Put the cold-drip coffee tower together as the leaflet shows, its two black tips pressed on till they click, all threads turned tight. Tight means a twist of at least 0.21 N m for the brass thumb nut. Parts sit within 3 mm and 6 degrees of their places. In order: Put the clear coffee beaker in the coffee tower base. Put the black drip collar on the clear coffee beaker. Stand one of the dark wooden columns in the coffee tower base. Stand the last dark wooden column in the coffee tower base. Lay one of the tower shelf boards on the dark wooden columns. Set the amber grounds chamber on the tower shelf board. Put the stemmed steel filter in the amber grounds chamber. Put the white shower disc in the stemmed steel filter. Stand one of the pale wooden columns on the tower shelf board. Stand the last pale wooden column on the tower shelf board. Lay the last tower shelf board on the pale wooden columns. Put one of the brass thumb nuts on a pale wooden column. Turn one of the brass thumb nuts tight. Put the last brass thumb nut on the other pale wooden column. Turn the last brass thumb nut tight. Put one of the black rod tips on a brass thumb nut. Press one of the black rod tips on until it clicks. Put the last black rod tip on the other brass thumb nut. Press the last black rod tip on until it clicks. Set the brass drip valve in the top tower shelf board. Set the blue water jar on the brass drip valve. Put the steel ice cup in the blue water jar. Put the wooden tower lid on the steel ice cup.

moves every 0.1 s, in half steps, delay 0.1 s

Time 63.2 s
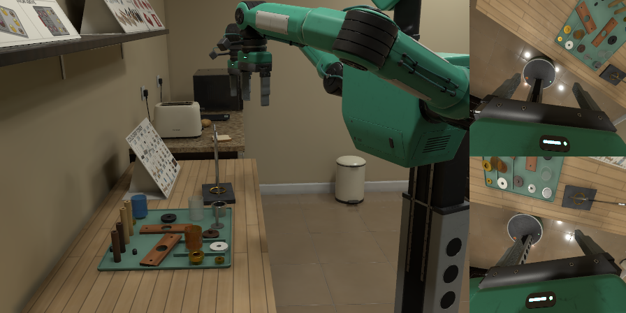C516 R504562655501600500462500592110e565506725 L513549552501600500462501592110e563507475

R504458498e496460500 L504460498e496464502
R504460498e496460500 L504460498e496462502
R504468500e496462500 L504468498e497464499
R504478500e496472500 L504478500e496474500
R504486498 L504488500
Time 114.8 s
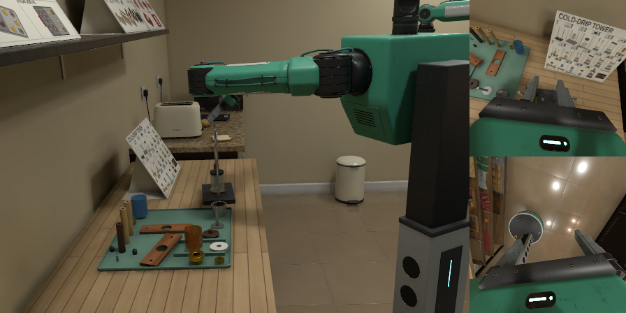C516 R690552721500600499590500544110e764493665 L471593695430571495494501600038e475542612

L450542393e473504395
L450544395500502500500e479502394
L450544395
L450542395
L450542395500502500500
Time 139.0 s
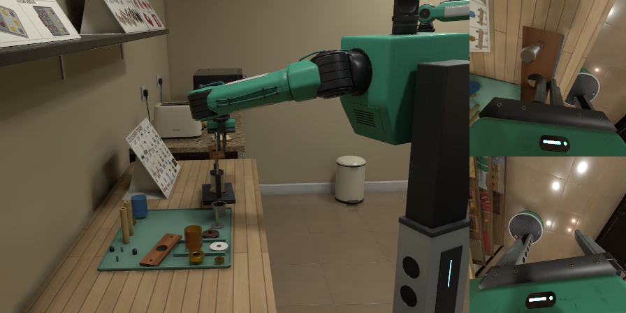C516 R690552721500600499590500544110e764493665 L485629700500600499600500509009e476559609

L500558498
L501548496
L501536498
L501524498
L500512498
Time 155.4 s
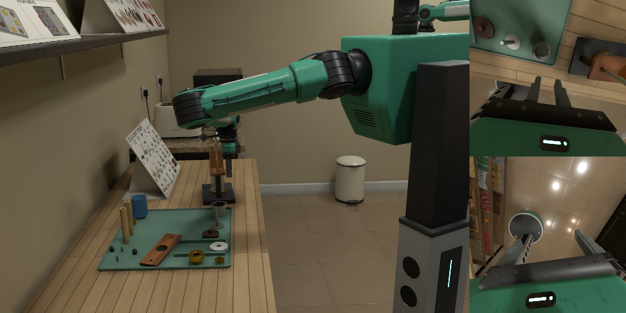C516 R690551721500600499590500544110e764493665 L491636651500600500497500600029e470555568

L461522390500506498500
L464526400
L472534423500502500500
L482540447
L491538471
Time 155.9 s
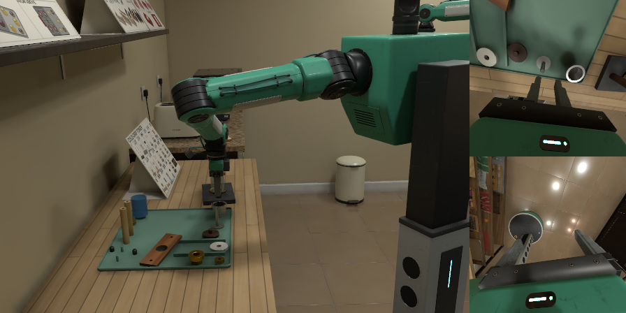C516 R690551721500600499590500544110e764493665 L482644625501600500500500600029e473545544

L497532488
L501520496
hold
hold
hold
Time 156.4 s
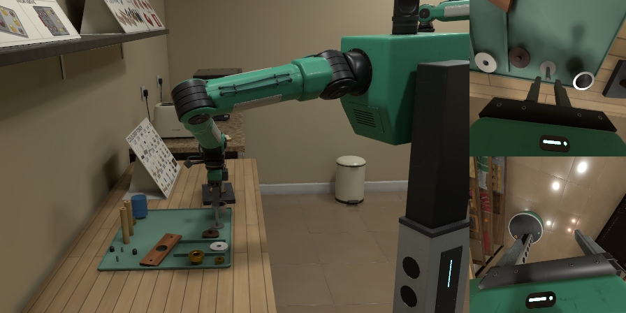C516 R690551721500600499590500544110e764493665 L481650622501600499500501600029e474546544

hold
L500498502
hold
hold
L502498500
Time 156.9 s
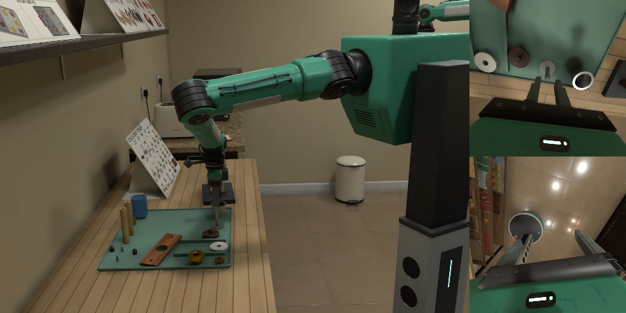C516 R690551721500600499590500544110e764493665 L481650623501600499500501600029e473546544

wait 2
L501508498
L501520498
L501526498
L499526496
L499522496
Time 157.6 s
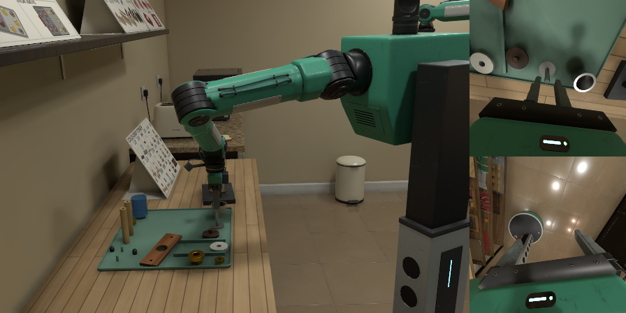C516 R690551721500600499590500544110e764493665 L481654623501600500500500600029e473548546

L502516500
hold
L501500498500502500471
hold
hold
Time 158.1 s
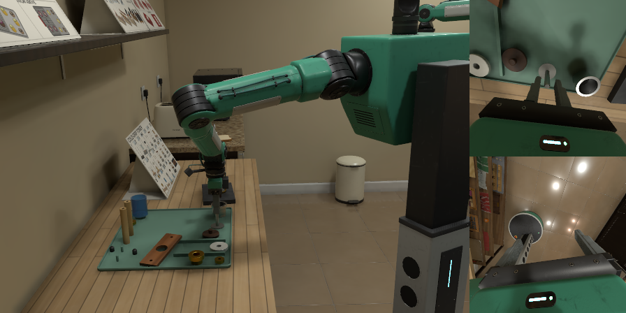C516 R690551721500600499590500544110e764493665 L481658623501600500501500600025e473550547

hold
hold
L501494498
L501490498
L501484498
L502476500
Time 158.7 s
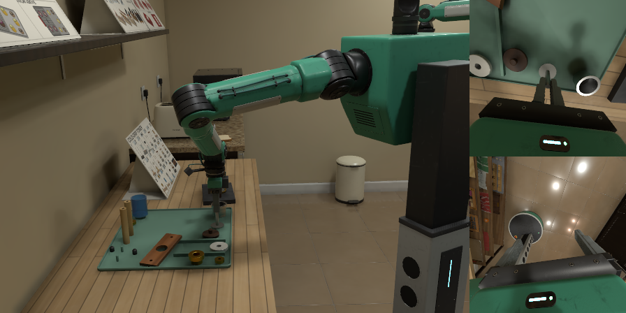C516 R690551721500600499590500544110e764493665 L481657622501600499501501600011e473549546

L502462501
L504448507500498500500
L510440524
L518436545
L527434572500498500500e488508549
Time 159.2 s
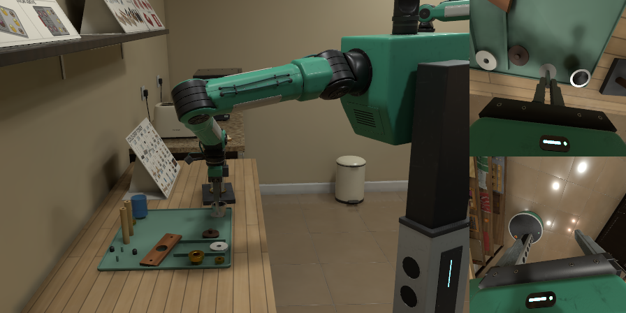C516 R690551721500600499590500544110e764493665 L482646625501600500500500600011e473546544

L532434591500496500500e484516568
L535438603
L538444606500496500500
L538444606
L537442604500496500500
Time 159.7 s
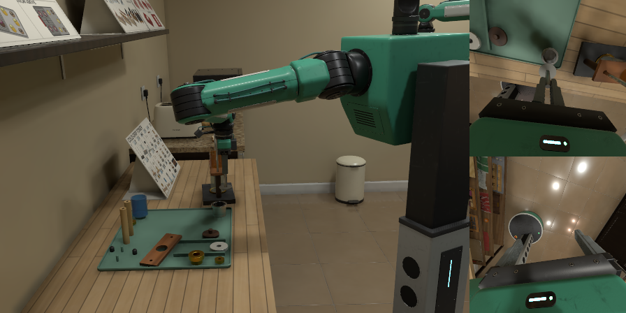C516 R690552721500600499590500544110e764493665 L490629650501600499498501600011e470551563

L539442604500496500500
L537444604
L533446605502496500500
L526446603e519494607
L511452590500498502500e520486592
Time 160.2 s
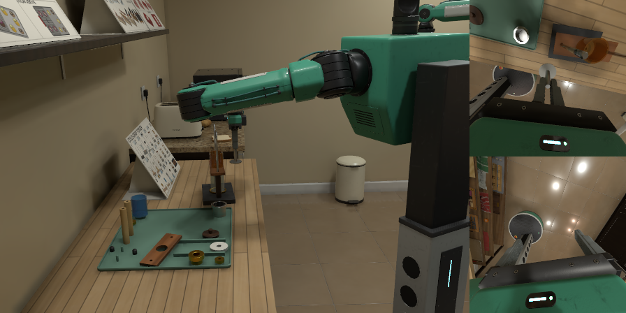C516 R690552721500600499590500544110e764493665 L499614680501600499494501600011e471555592

L497460575500498502500
L479472553502498500500
L462482537502498500500
L441492519
L427500506
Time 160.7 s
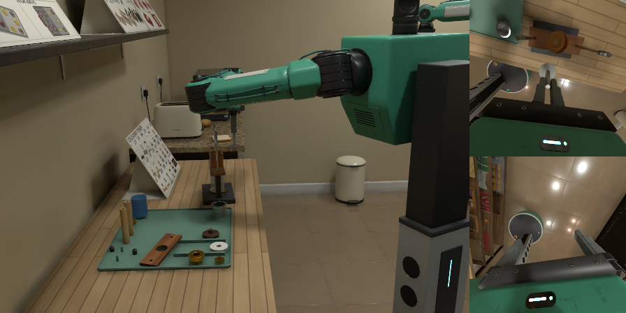C516 R690552722500600499590500544110e764493665 L496605699501600499492501600011e475552609

L428506500
L437510498
L460516498
L483518496
L495512497
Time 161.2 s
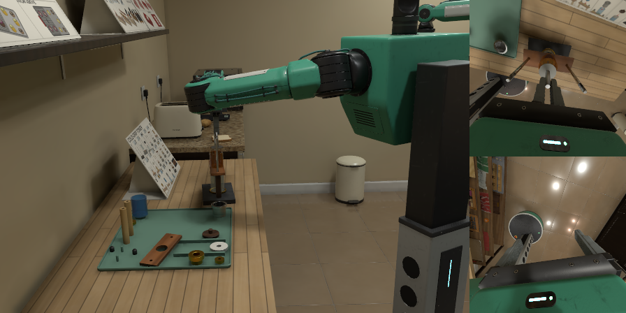C516 R690551721500600499590500544110e764493665 L479608700501600499492501600011e474553608

L500502498500498500500
L501498498
hold
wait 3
L501498496
hold
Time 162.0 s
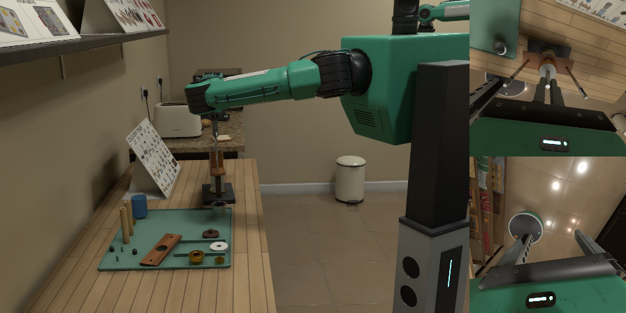C516 R690552721500600499590500544110e764493665 L479609700501600499491501600011e475553608

hold
hold
L500500498
L500502498e501494504
L501504498
L501504498502500501500
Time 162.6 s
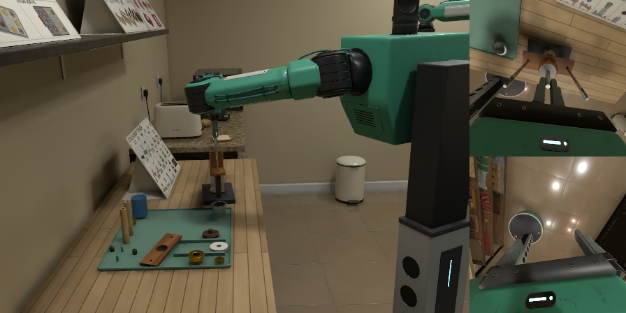C516 R690551721500600499590500544110e764493665 L479610700501600499491501600011e474553607

L501506498
L499506496
L499506496
L501508498
L501508498
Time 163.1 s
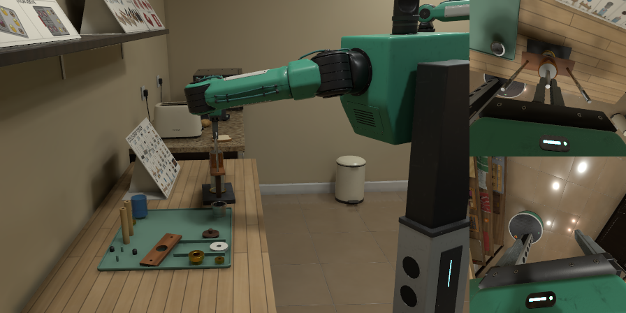C516 R690552721500600499590500544110e764493665 L479612700500600500491500600011e474553607

L501508498
L500508498
L500508498
L500504498
L501500498
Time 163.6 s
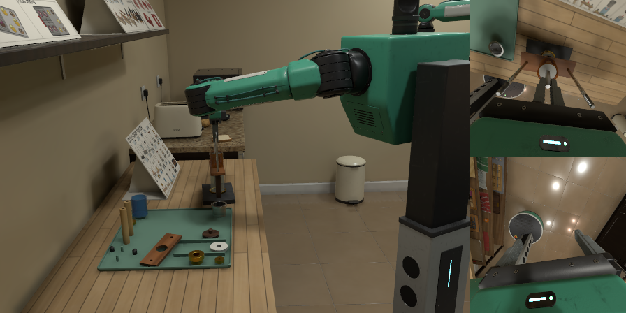C516 R690552721500600499590500544110e764493665 L479615700500600500491500600011e475554607

hold
hold
hold
L500506498
L500520498
L501532496
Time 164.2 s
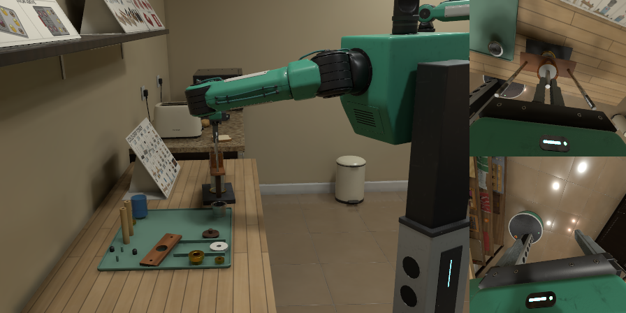C516 R690552721500600499590500544110e764493665 L479616700500600500491500600011e475555607

L501540496
L500538498
L500528498
L501514498
L501504498
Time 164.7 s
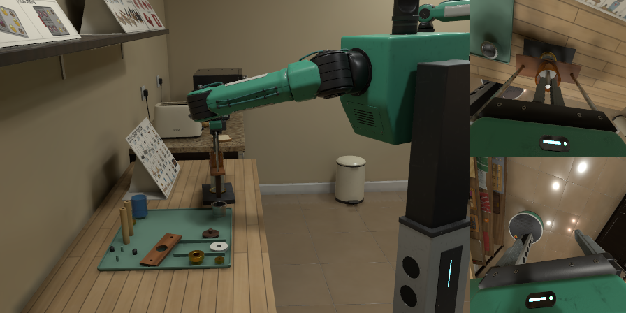C516 R690552721500600499590500544110e764493665 L479626700500600500491500600011e476559607

hold
hold
hold
L500500498500500500514
hold
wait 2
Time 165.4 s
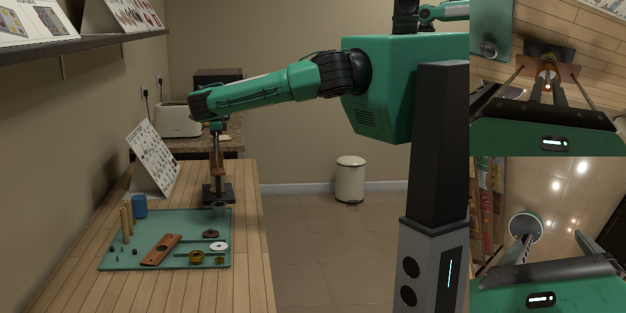C516 R690552721500600499590500544110e764493665 L479626700500600499491501600025e476559608

L508494498
L522486496
L540480496
L554474492
L558476483
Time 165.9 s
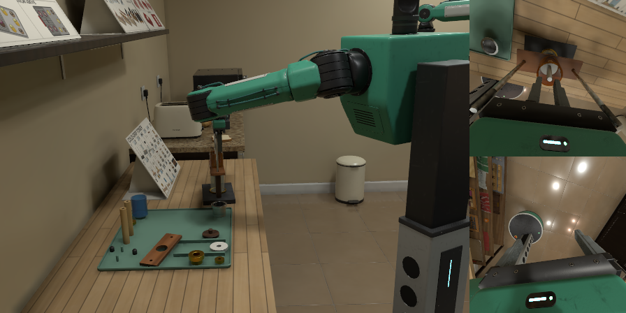C516 R690552721500600499590500544110e764493665 L484624700500600500491500600025e476559607

L551482466
L539494444500502498500
L528504425500506498500e481494443
L514514403500512500540
L500524388500522500540
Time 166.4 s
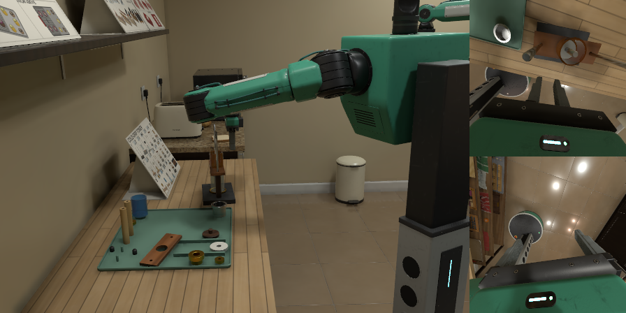C516 R690552721500600499590500544110e764493665 L496621689500600500493500600025e473558599

L490532383500532498540
L486536382500538498524
L482536381500542500500
L482536381500546500500
L484536380498550500500
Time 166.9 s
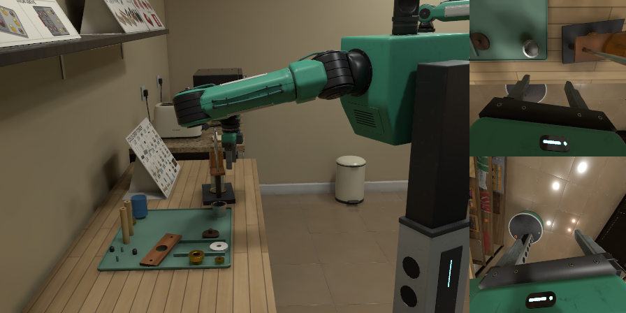C516 R690551721500600499590500544110e764493665 L494629658500600500524500597074e470555570

L484536380498552500500
L484536380500552500500
L482536383500552500500
L484536382498552500500
L482536383498550500500
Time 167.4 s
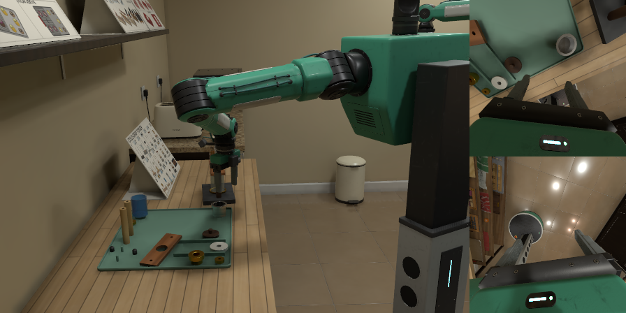C516 R690551721500600499590500544110e764493665 L490640625500600500566500575074e474544543

L484536382500548498500
L484536380500544500500
L483536387500540500500
L486538396498534500500e520468464
L488542414498526500500
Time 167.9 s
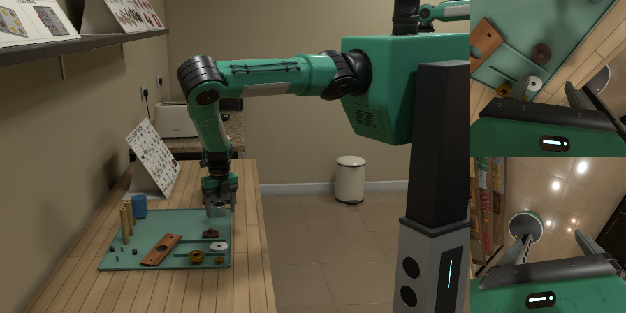C516 R690551721500600499590500544110e764493665 L486650593501600500592499539074e481530527

L492544438500518500500
L496544462500510500500
L498536484
L501524496
hold
